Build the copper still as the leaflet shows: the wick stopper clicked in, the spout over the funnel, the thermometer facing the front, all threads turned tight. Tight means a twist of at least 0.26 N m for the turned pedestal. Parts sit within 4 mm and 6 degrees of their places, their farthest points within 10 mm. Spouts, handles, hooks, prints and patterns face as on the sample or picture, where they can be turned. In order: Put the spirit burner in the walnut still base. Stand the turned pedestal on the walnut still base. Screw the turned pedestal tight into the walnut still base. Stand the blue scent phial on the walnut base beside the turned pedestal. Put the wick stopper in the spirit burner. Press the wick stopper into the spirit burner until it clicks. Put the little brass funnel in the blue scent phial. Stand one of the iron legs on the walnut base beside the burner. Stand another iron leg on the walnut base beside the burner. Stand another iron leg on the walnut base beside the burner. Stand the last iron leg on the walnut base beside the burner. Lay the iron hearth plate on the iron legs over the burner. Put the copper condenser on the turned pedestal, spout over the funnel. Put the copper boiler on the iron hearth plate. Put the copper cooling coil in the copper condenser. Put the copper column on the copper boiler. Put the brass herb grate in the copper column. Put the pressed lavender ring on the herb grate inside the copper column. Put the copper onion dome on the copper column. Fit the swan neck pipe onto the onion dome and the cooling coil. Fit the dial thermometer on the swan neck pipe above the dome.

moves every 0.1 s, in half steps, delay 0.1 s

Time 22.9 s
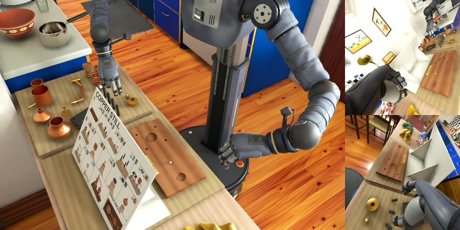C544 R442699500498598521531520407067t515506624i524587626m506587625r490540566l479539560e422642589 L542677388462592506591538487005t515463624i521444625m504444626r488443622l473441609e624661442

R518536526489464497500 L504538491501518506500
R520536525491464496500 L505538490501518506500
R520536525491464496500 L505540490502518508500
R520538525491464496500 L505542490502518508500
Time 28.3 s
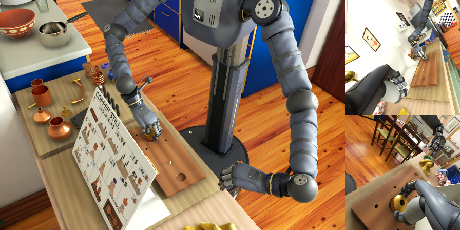C544 R479725458500600500573500432041t515518624i524574625m506574625r490543556l478542551e437666548 L544698383455587522578550462005t515463624i521444625m504444626r488443622l473441609e605664433

R498500501
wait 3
R500500500
R502506499
R502510499
R502510499
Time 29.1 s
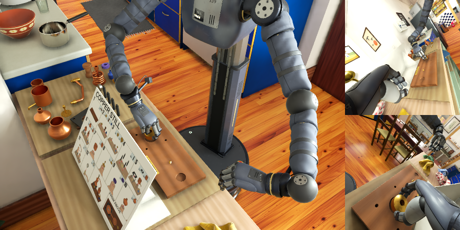C544 R478725458500600500573500432041t515518624i524574625m506574625r490543556l478542551e437666548 L544698383455587522578550462005t515463624i521444625m504444626r488443622l473441609e605664433

R500508500
R500508500
R500508500
R500506500
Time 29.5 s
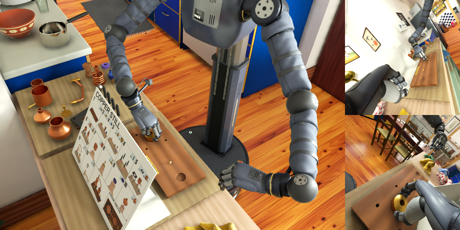C544 R479727458500600500573500432041t515518624i524574625m506574625r490543556l478542551e438667547 L544698383455587522578550462005t515463624i521444625m504444626r488443622l473441609e605664433

R500506500
R500504500
hold
hold
Rt500508499i500496499m500496499
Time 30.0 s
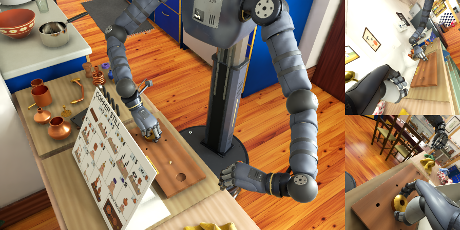C544 R479729458500600500573500432042t515517624i524574625m506574625r490543556l478542551e439667547 L544698383455587522578550462005t515463624i521444625m504444626r488443622l473441609e605664433

Rt501500500i500499500m500499500
Rt500499500i500502500m500502500
Rt500498500i500503500m500503500
Rt500497500i500504500m500504500
Rt500492500i500508500m500508500r500499502l500499501
Rt500491500i500510500m500509500r501497503l501497503
Rt500494500r500498506l501498505
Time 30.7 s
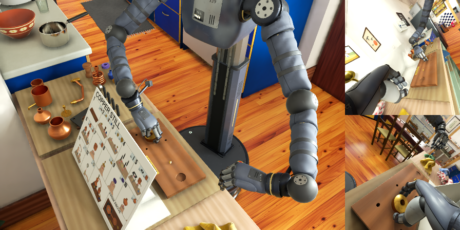C544 R478729458500600500573500432056t515511624i524582626m506582625r490542557l478541551e439667547 L544698383455587522578550462005t515463624i521444625m504444626r488443622l473441609e605664433

Rr500499504
hold
Rr500500502l500500502
Rr500500502
R500488500r500500502
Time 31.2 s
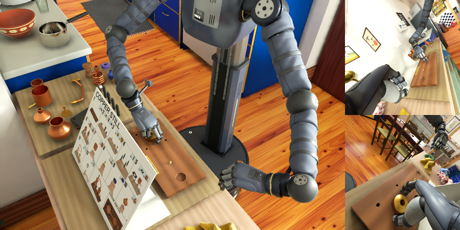C544 R478729458500600500573500432065t515506624i524587625m506586625r490540562l478539557e439667547 L544698383455587522578550462005t515463624i521444625m504444626r488443622l473441609e605664433

R500466500r500500502l501500502
R495452510501502502500r500500502
R483450526501504502500r500500502
R471454548500504500500l500500501e464472549
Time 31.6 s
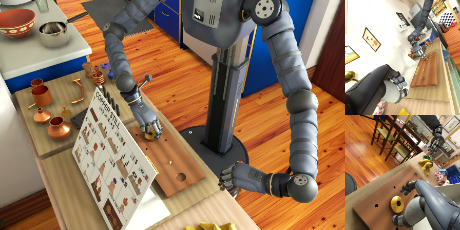C544 R478721460500600500573501431065t515506624i524587625m506586625r490540565l479539559e436665548 L544698383455587522578550462005t515463624i521444625m504444626r488443622l473441609e605664433

R454460567502506499500
R442466579502508499500
R439470581499510498500
R436474580500510500500
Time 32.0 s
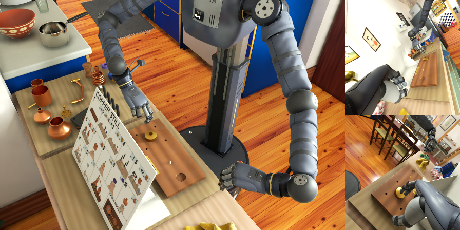C544 R467713474500600500569500427065t515506624i524587625m506586625r490540566l478539559e429659563 L544698383455587522578550462005t515463624i521444625m504444626r488443622l473441609e605664433

R436478580502510499500
R434478577502510499500
R431478576500510500500
R430482577500510500500
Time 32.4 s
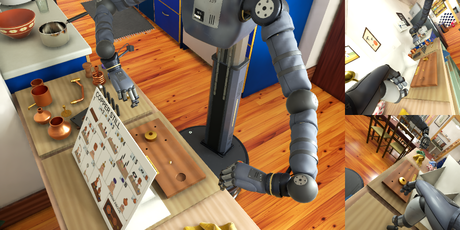C544 R453708491500600500563500422065t515506624i524587625m506586625r490540566l478539559e425651583 L544698383455586522578550462005t515463624i521444625m504444626r488443622l473441609e605664433

R431484579502512499500
R431484576502512499500
R430484574500512500500
R429486576500514500500
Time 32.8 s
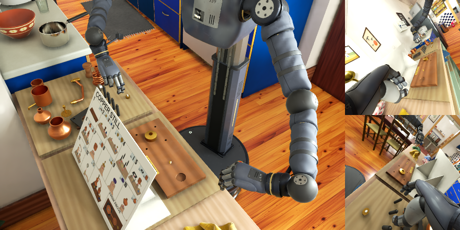C544 R438704508501600500556500417065t515506624i524587625m506586625r490540566l478539559e426641602 L544698383455587522578550462005t515463624i521444625m504444626r488443622l473441609e605664433

R427488577500514500500
R427490577501514502500
R430492577501514502500
R429494576500514500500
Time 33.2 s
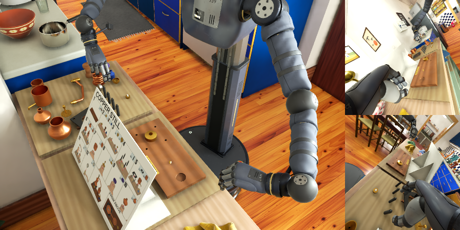C544 R422701525500600500546500411065t515506624i524587625m506586625r490540566l478539559e430629615 L544698383455587522578550462005t515463624i521444625m504444626r488443622l473441609e605664433

R430496577502512499500
R431498579502512499500
R431502579500514500500
R434510580500514500500
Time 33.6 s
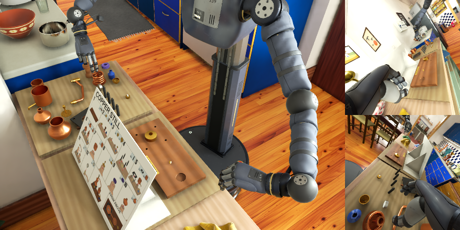C544 R406700542500600500537500407065t515506624i524587625m506586625r490540566l478539559e433620622 L544698383455587522578550462005t515463624i521444625m504444626r488443622l473441609e605664433

R439516581500512500500
R448524576501510502500
R461530568501510502500
R479536555500508500500
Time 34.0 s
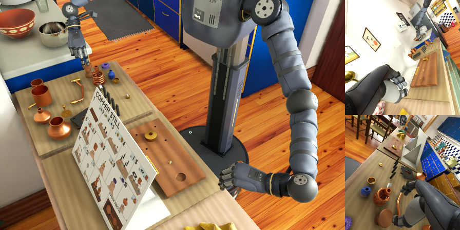C544 R394704559500600500529500404065t515506624i524587625m506586625r490540566l478539559e435616624 L544698383455587522578550462005t515463624i521444625m504444626r488443622l473441609e605664433

R496538540500506500500
R504530523
R505514509
hold
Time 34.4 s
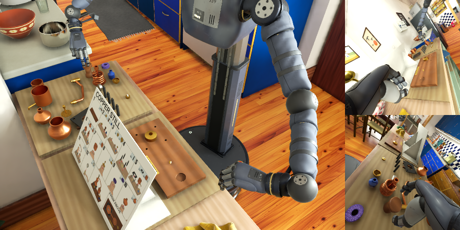C544 R393711567500600500525500403065t515506624i524587625m506586625r490540566l478539559e435616625 L544698383455587522578550462005t515463624i521444625m504444626r488443622l473441609e605664433

hold
R500500500
R500508500t500503500i499499500m500499500
R500522500t500508500i499496500m500496500r500500499l500500499
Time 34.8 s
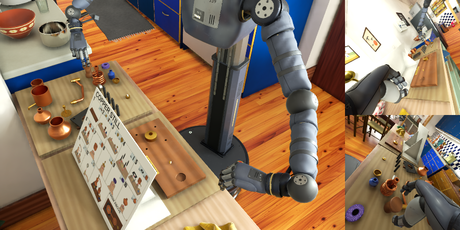C544 R393712566500600500526500403065t515506624i524587625m506586625r490540566l478539559e435616625 L544698383455587522578550462005t515463624i521444625m504444626r488443622l473441609e605664433

R500530500t500503500i500499500m500499500r500500501l501500500
R500528500t500499500i500499500
R500520500r500500501l500500501
hold
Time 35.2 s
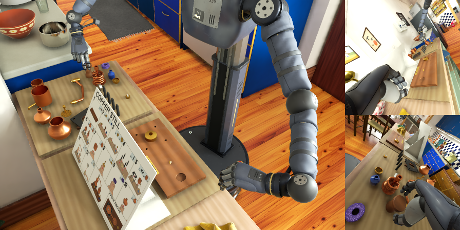C544 R393717566500600500526500403060t515510624i524585625m506585625r490540566l479539559e434620623 L544698383455587522578550462005t515463624i521444625m504444626r488443622l473441609e605664433

R500500500
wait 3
Rt500504500i500496500m501496500
Rt500505500i500495500m501495500
Rt500505500i500495500m500495500
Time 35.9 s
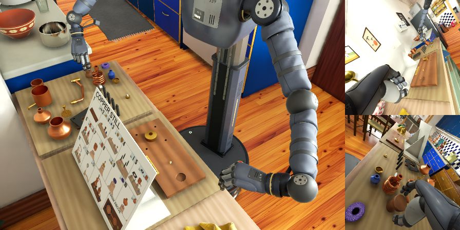C544 R393718566500600500526500403060t515509624i523584625m506584625r490540567l478539560e434621623 L544698383455587522578550462005t515463624i521444625m504444626r488443622l473441609e605664433

Rt500504500i500495500m500495500
Rt500504500i500495500m500495500
Rt500504500i500495500m500495500
Rt500504500i500495500m500495500
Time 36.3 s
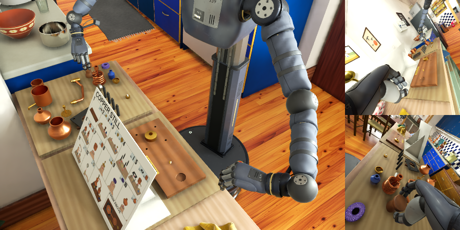C544 R393718566500600500526500403047t515515624i523577625m506577625r490540567l478539560e434621623 L544698383455587522578550462005t515463624i521444625m504444626r488443622l473441609e605664433

Rt500504500i500495500m500495500
Rt500503500i500499500m500499500
Rt501511498i500496499m500496498r500500498l501500498
Rt501519496i499492498m500493497r500500497
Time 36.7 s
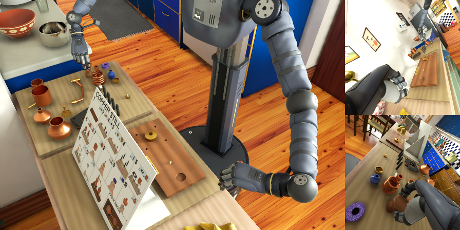C544 R393718566500600500526500403042t515516625i524574626m506574626r490540567l478539560e434621623 L544698383455587522578550462005t515463624i521444625m504444626r488443622l473441609e605664433

Rt501521496i499490498m500491497r500500497l501501497
R500496500t501520496i499489498m499489498r500500497
R498480497t502520496m499489497r500500497l501500497 L496504505500502500500
R494460490501498502500r500500497l500500498 L490508511500504500500
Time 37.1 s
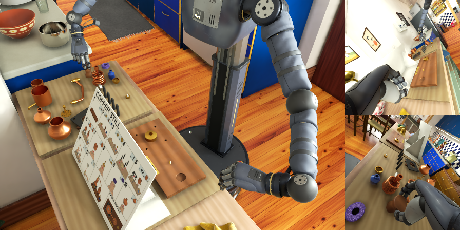C544 R393718566500600500526500403040t515519624i524574625m506574625r490540563l479540557e434621623 L544698383455587522578550462005t515463624i521444625m504444626r488443622l473441609e605664433

R488446468503494501500m500490497r500500497l500500498 L486512515500504500500
R485440444502492499500r500500497l500500498 L484514516500504500500
R492442421499490498500 L481514519500504500500
R505448408500490500500r500501497l500501498 L480514521500506500500
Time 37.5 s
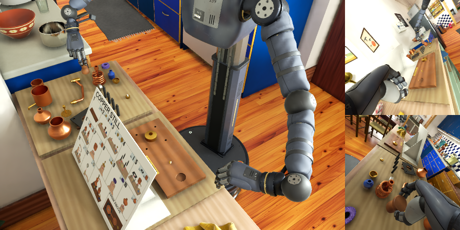C544 R391707560500600501529501404039t515519624i524573625m506573625r490540560l479540554e434620623 L541700386456587524577550459005t515463624i521444625m504444626r488443622l473441609e604665434

R523456402500488500500 L478516525500506500500
R534460405500488500500e484522473 L477518528500506500500
R544468406500488500500i498489498r499501499l500501499e479518466 L478518530500508500500
R551472406498488501500e480522463 L480516528500508500500
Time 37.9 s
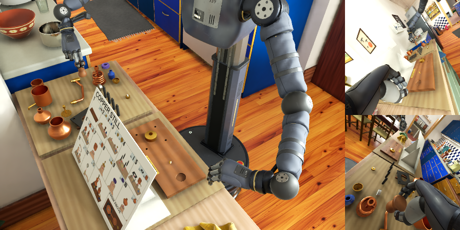C544 R394697539500600501537501407039t515519624i524573625m506573625r490541557l478541552e430625617 L536704391457587525575550456005t515463624i521444625m504444626r488443622l473441609e603668436

R557478408499486498500e481526460 L478516530500508500500
R560480413499486498500r500502499e480526456 L479516531500508500500
R562484414500486500500 L479516531500508500500
R565486414500486500500 L482516532501508502500
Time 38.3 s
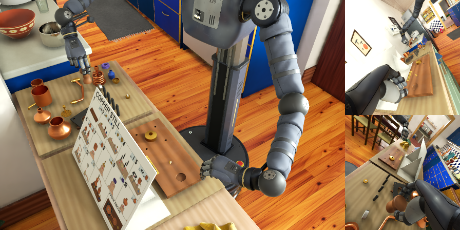C544 R406692519500600501546500411039t515519624i524573625m506573625r490542556l478542551e426630608 L531707398459587528572550451005t515463624i521444625m504444626r488443622l473441609e601672438

R568490415498486501500 L482518532501508502500
R572492417498484501500 L482518532500508500500e501508509
R573494419499484498500 L485518533500506500500
R574496421499484498500 L487520529500506500500
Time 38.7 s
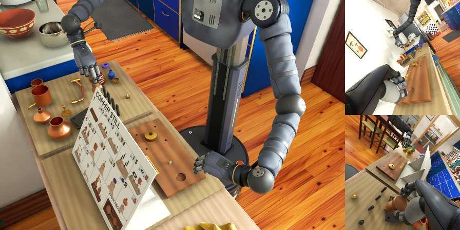C544 R421690500499600500556501417039t515519624i524573625m506573625r490543556l478542551e422637595 L527711405460587531569550447005t515463624i521444625m504444626r488443622l473441609e600674441

R574498421500486500500 L488522526500506500500
R576502421500486500500 L489522525500506500500
R576504421498484501500e500516414 L491524520500504500500
R577506423498484501500 L495524515500504500500
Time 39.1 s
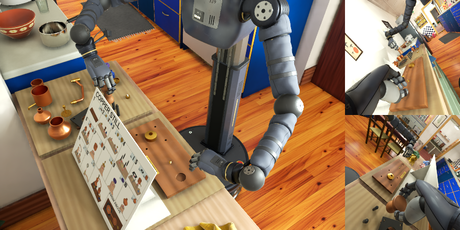C544 R437690483500600501565500424039t515519624i524573625m506573625r490543556l478542551e421643578 L525716411462587532566550444005t515463624i521444625m504444626r488443622l473441609e600676443

R577506423500486500500 L496524509
R578510425500486500500 L499524505500502500500
R580512427499486498500 L498524501
R579516429499486498500 L500522500
